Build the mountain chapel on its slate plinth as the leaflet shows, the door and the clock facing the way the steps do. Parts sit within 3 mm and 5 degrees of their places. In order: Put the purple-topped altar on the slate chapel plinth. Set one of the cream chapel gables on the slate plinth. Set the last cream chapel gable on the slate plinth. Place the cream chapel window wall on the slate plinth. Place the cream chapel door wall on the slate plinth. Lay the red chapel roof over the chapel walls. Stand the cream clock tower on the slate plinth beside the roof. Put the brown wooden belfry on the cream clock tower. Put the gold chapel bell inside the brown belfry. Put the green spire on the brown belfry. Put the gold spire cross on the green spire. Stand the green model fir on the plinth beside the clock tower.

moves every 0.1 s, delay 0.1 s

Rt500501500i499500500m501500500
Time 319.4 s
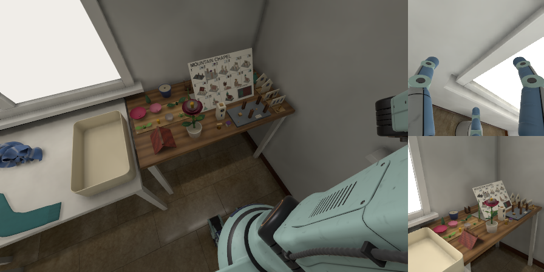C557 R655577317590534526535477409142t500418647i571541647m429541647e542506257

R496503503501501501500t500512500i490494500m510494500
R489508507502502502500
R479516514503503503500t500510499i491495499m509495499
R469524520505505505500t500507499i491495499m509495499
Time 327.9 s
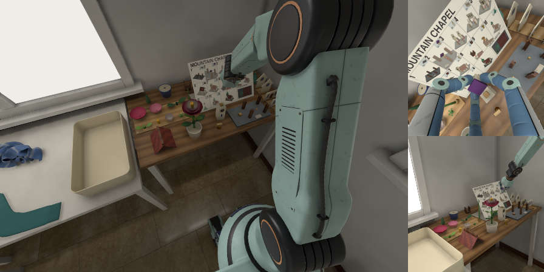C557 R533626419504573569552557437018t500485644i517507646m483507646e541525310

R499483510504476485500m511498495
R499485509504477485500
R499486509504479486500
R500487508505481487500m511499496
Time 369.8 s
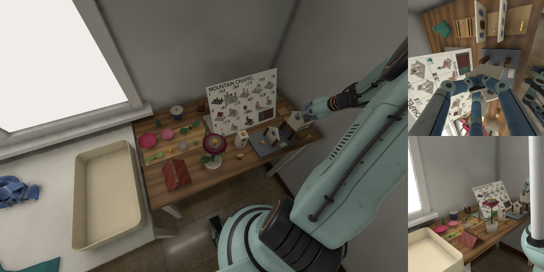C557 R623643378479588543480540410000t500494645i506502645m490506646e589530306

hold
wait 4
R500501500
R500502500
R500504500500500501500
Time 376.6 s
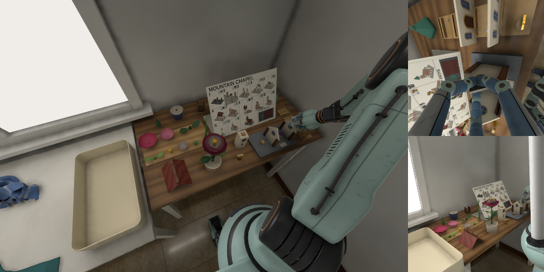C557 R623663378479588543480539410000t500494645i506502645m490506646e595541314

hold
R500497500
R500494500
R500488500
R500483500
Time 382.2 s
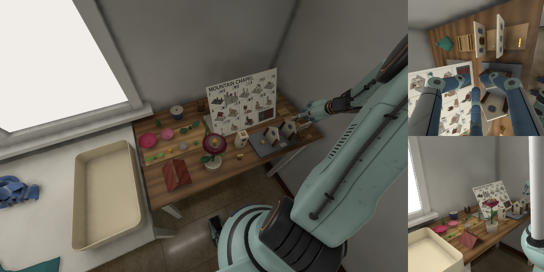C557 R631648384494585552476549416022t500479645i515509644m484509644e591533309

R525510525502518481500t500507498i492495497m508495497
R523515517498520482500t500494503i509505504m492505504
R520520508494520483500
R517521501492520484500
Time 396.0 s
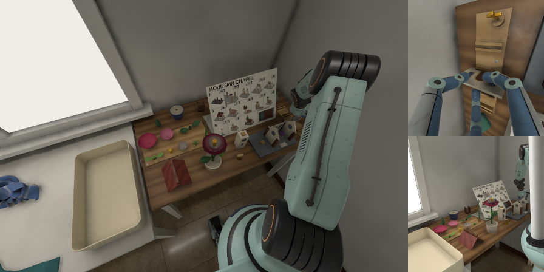C557 R642674400546586520411544515030t500477647i520511647m480512646e584559333

R500500501
Rt500506500i495497500m504498500
hold
Rt500506500i495497500m504498500
Rt500506500i494497499m504497500
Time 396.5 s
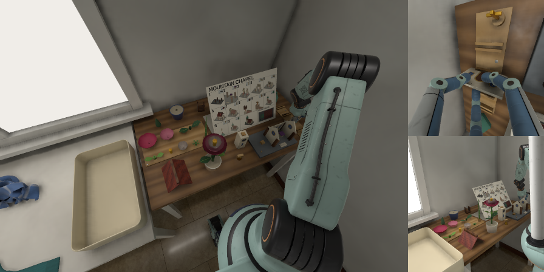C557 R642674401546586520411544515023t500481647i517510647m482510647e584559333

Rt500505500i494497499m504497500
Rt500506500i495497500m504497500
Rt500506500i496497500m505498500
Rt500506500i496497500m505498500
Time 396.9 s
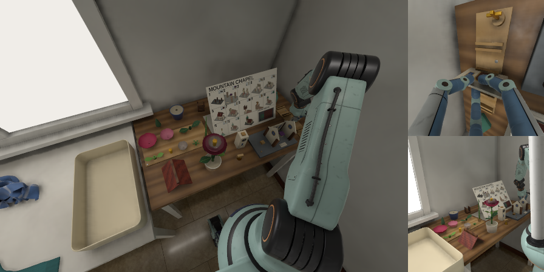C557 R642674401546586520411544515011t500488647i510506647m487507647e584559333

Rt500506500i495497500m501500500
Rt500503499i495497499
Rt500509495i489494493m513492493
Rt500517488i480488483m524486484
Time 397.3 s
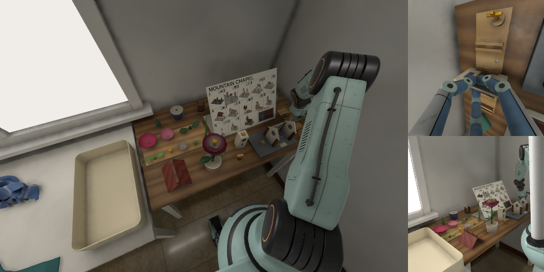C557 R642674401546586520411544515005t500492648i507504648m487507648e584559333

Rt500523484i473485476m530483477
hold
R500498500
R500495500m528483478
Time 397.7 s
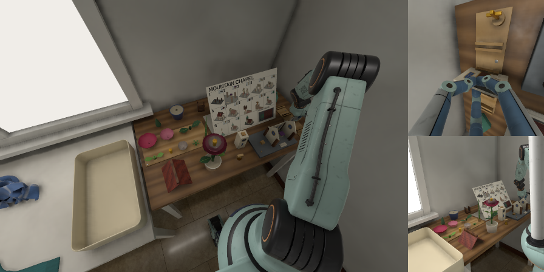C557 R642674401546586520411544515000t500494646i505503646m490507646e584559333

R500489499
R500482499
R500479500
R500482500
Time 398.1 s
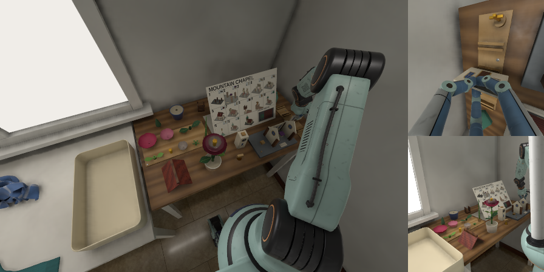C557 R642669401546586520411544515000t500494646i505503646m490506646e583556331

R500489500
R500495500
hold
hold
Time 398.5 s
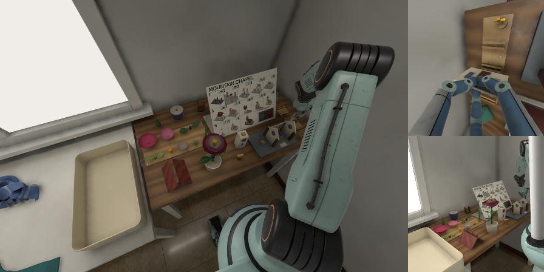C557 R642664401546586520411544515000t500494646i505503646m490506646e582553330

hold
R498492497
R495483494
R491469489
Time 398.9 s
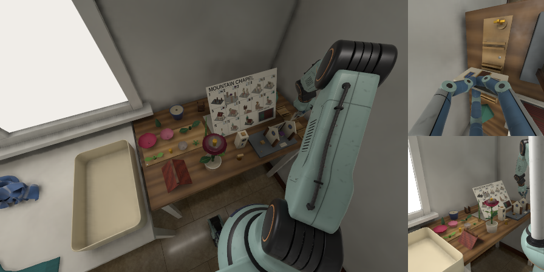C557 R641661400546586520411544515000t500494646i505503646m490506646e582552329

R487460483500500501500
R483456478
R480459473501501501500
R474467467
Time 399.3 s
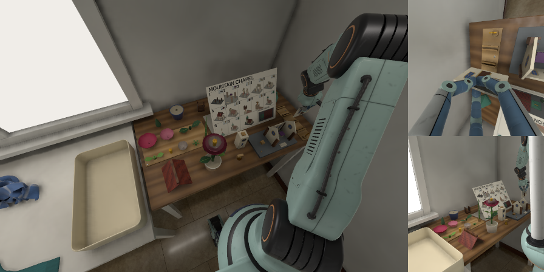C557 R635644392545587521411543516000t500494646i505503646m490506646e577537320

R470478462501500501500
R468493459
R468506459500500501500
R471516463
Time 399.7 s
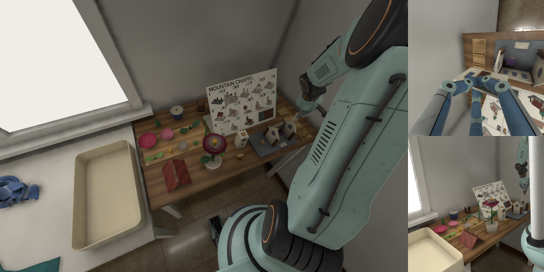C557 R623637375545586523411542517000t500494646i505503646m490506646e568523307

R475523468500501501500
R483524478
R491522488500500501500
R496517495
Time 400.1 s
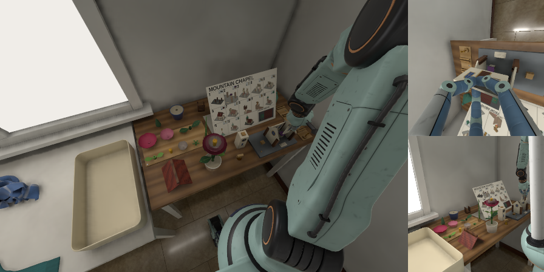C557 R613646363545586523411541517000t500494646i505503646m490506646e564520304

R499510499
R500505500
hold
hold
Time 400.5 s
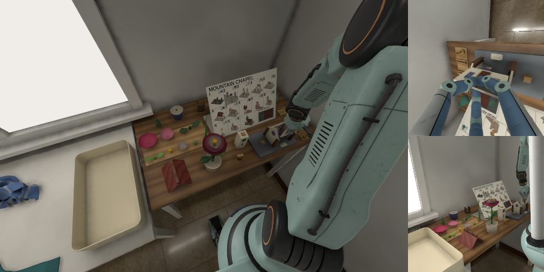C557 R613650363544587523410541517000t500494646i505503646m490506646e565522306

hold
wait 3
R500502499
R499505499500500499500
R499507499
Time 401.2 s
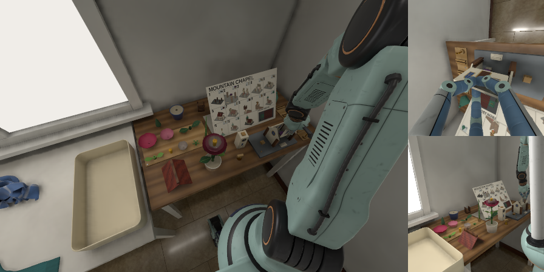C557 R613651363544587524410541517000t500494646i505503646m490506646e565523307

R500509499
R500510499
R500510500
R500506500
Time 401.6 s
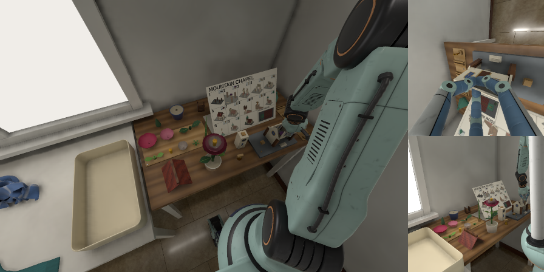C557 R613655362545586524411542517000t500494646i505503646m490506646e566525309

R500502500
hold
hold
R500507500
R500515500
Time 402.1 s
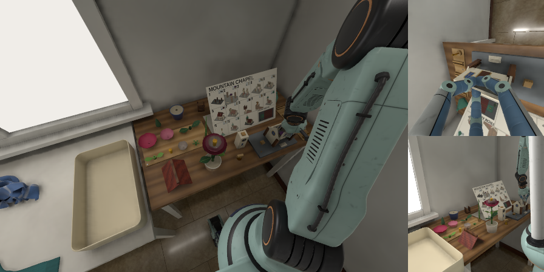C557 R613656362545586524411542517000t500494646i505503646m490506646e566526310

R500522500
R500526500
R500526500
R500522499
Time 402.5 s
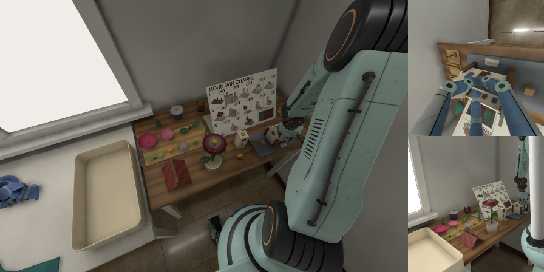C557 R613665362545586524411542517000t500494646i505503646m490506646e568531317

R500514499
R500508500
hold
hold
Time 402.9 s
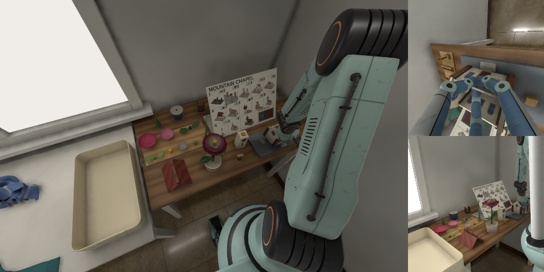C557 R613672363545586524411541517000t500494646i505503645m490506646e570536321

hold
R500501499t500511494i486492491m516491491
Rt500500501i499500500m501500500
Rt500498500i502501500m498501500
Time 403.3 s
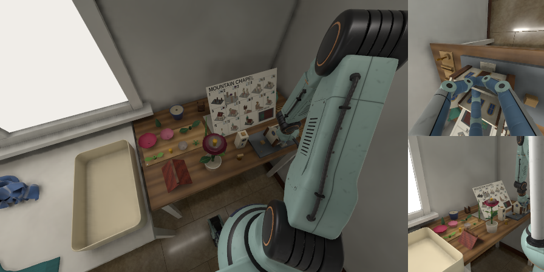C557 R613672363545586524411542517001t500494646i505503646m489506647e570536321

Rt500496499i503502499m497502499
Rt500490499i508505500m493504499
Rt500490500i508505500m492504499
Ri507504501m495503500
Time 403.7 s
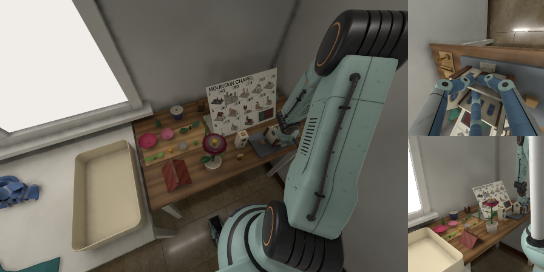C557 R613672362545586524411541517014t500486646i511506646m484509646e570536321

Rm501500501
R500497500
R500494500m503498500
R500485500
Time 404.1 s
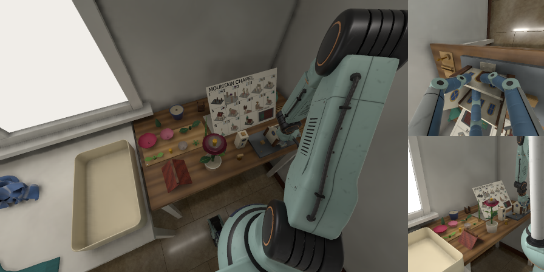C557 R613671362545586524411541517022t500482646i516509646m483510647e570536321

R500474499
R498462495500501501500t500493500i506504500m495503500
R495453488
R489449481500502502500m495503500
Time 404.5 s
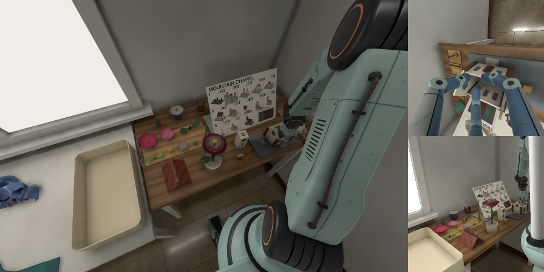C557 R612658361544587524410541518027t500478646i518510646m482511647e567528313

R483449474499503503500
R476453470499504504500
R469457469498504504500
R462462470498505505500
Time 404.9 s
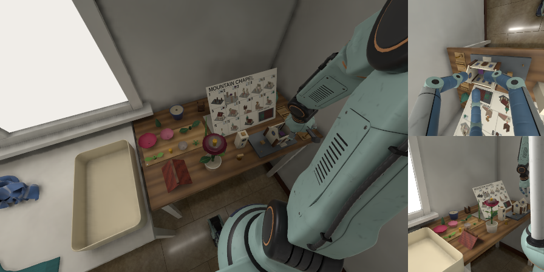C557 R604636349541588522410537522035t500475646i522513646m478513647e558513290

R456466470498505506500
R452471470498505506500
R449475471497505506500
R447480473497505506500
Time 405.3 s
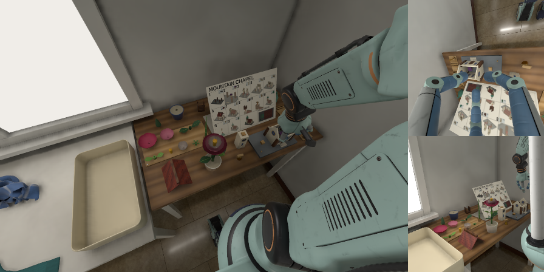C557 R584622336536592517409531528035t500475646i522513646m478513647e550506265

R444484475497506506500
R443488476497506507500
R442492477498506507500
R441496478498506507500
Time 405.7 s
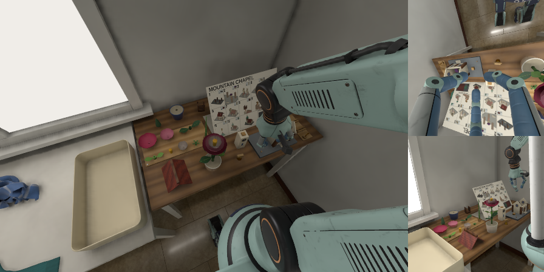C557 R559615325530595512409524535035t500475646i522513646m478513647e552505248

R439499480497506507500
R439503482497505507500
R439507484498505506500
R438510485498506507500
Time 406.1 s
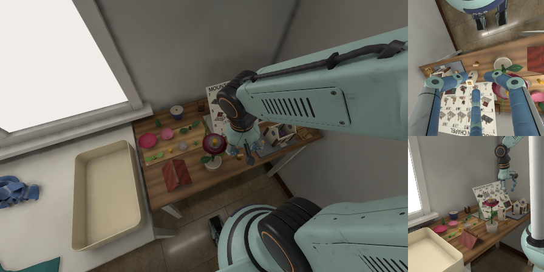C557 R532615316522597508411517542035t500475646i522513646m478513647e558506249

R439514487498506507500
R440519490498506507500
R442524493498506507500
R444528496498506507500
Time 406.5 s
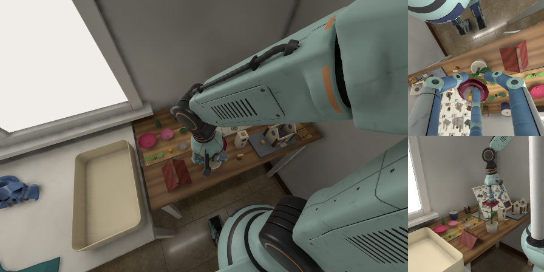C557 R506622310514599505413510549035t500475646i522513646m478513647e552506263

R446533498498505507500
R450540502498505506500
R456545507499505506500
R463548511499504506500
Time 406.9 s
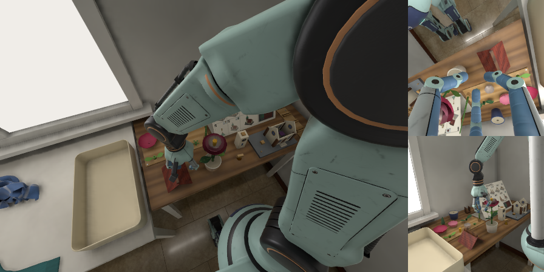C557 R483638310507600501417505555035t500475646i522513646m478513647e532511277

R471550514499504505500
R479544514500503504500
R487532511500502503500
R495519507
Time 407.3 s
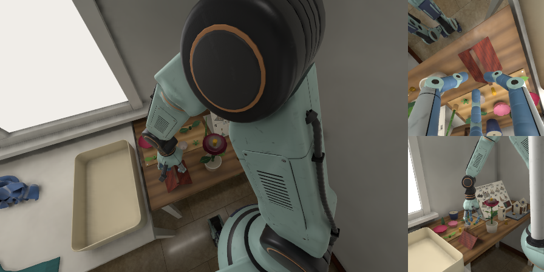C557 R471657315501600500420501559035t500475646i522513646m478513647e515522289

R499509503
hold
hold
hold
hold
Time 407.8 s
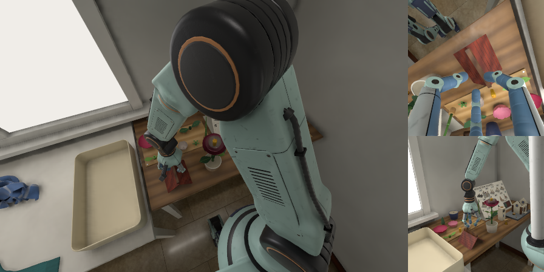C557 R470660317500600500420500560035t500475646i522513646m478513647e511525292

R499505500
R497511501
R496517502
R496522502
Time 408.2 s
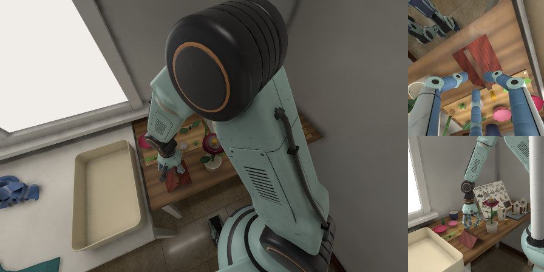C557 R470663317500600500420500560035t500475646i522513646m478513647e509526293

R498523501
R499520500
R500514500
R500508500
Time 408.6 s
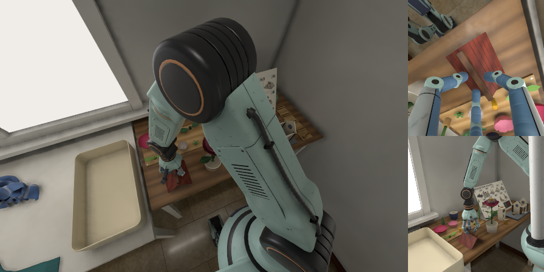C557 R469673317500600499420501560035t500475646i522513646m478513647e504532297

hold
hold
Rt500504500i496498500m504497500
hold
Rt500504500i496498500m504497500
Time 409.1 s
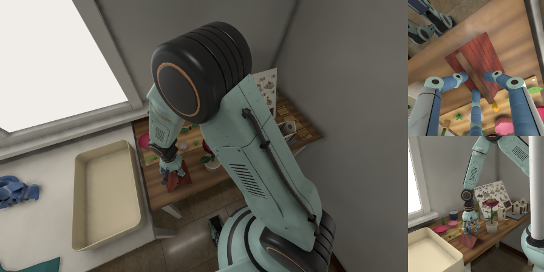C557 R469674317500600500420500560034t500475646i521513646m478512647e503534298

Rt500504500i496497500m505498500
Rt500504500i496497500m505498500
Rt500504500m505498500
Rt500504500i496498500m505497500
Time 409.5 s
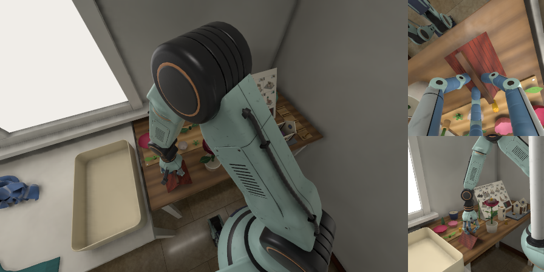C557 R469674317500600500420500560022t500481646i516509646m484509647e503534298

Rt500504500i499500500m501500500
Rt500505500i500500499
Rt500505500i500500499
Rt500505500
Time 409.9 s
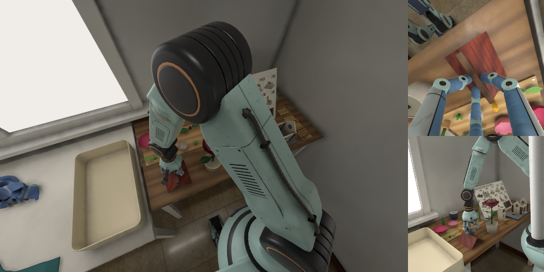C557 R469674317500600500420500560017t500485647i516509647m486508647e503534298

Rt500506500i500499500
Rt500505497i494496497m507496497
Rt500511493i483490491m517490491
Rt500517488i474485483m524486483
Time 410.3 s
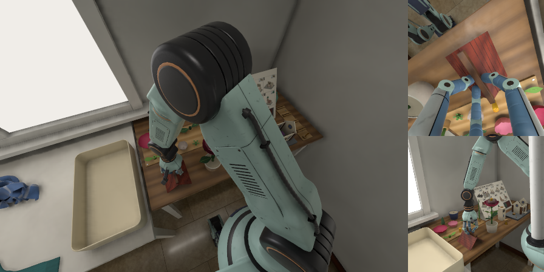C557 R469674317500600500420500560014t500489647i517510647m487508647e503534298

Rt500517489i472484481m521489485
Rt500517490i472482480m518494488
R500497500i473481480m518495489
R500493500i476482482m518496489
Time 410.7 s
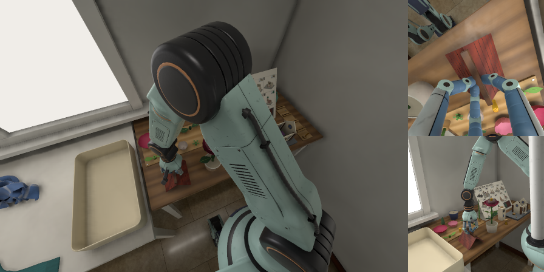C557 R469674317500600500420500560006t500492644i514510646m493501643e503534298

R500485500i476481482m519496489
R500480500
R500480500i476480482m519497489
R500485500
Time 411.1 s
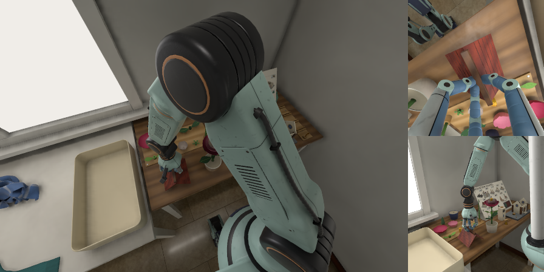C557 R469668317500600500420500560005t500492645i514510646m493501643e506530296

R500492500t501516490m519498489
hold
Rt501516490i476479481m520499489
hold
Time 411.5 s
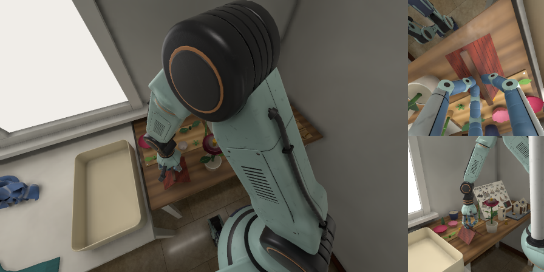C557 R469664317500600500420500560005t500493645i514510646m494501643e508527294

R500499501t501516490m519500489
R502493507501502501500t501516491i475480481m519491486
R503486515503504503500
R506476526505506505500
